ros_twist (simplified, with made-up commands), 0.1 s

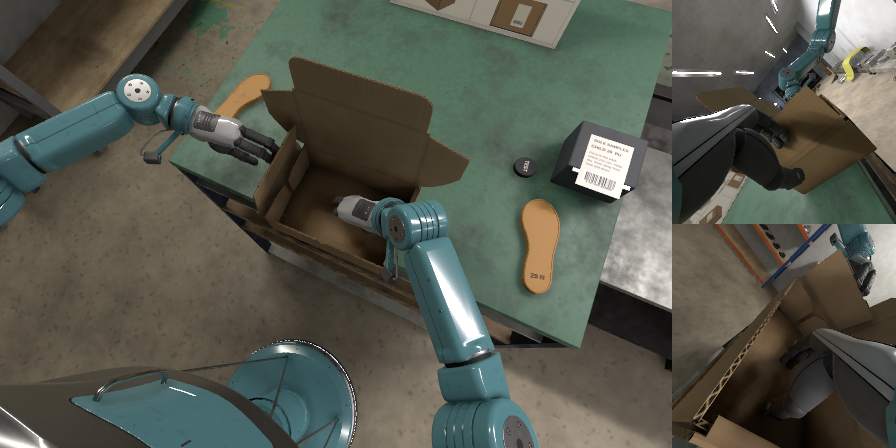R 523 -43 18, 18 1 -98, 9 100 2, 60, tips 13 9 124, 21 83 125, 4 84 125. L 529 168 112, 15 -51 -85, -13 84 -53, 45, tips 16 -17 124, 21 -77 125, 5 -76 125. Base. Camera 309 -160 707, 26 22 -94, 45 -89 -8

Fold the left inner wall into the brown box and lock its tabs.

right_twist: {linear: {x: 0.000, y: 0.000, z: 0.000}, angular: {x: 0.00, y: 0.00, z: 0.00}}
right_gripper: {position: 0.058}
right_thumb: {thumb_x: 0.000, thumb_y: 0.000, thumb_z: 0.000}
right_index: {index_x: 0.000, index_y: 0.000, index_z: 0.000}
right_middle: {middle_x: 0.000, middle_y: 0.000, middle_z: 0.000}
left_twist: {linear: {x: 0.010, y: -0.107, z: -0.058}, angular: {x: 0.15, y: 0.09, z: -0.14}}
left_gripper: {position: 0.046}
left_thumb: {thumb_x: 0.000, thumb_y: 0.000, thumb_z: 0.000}
left_index: {index_x: 0.000, index_y: 0.000, index_z: 0.000}
left_middle: {middle_x: 0.000, middle_y: 0.000, middle_z: 0.000}
cmd_vel: {linear: {x: 0.000, y: 0.000}, angular: {z: 0.00}}
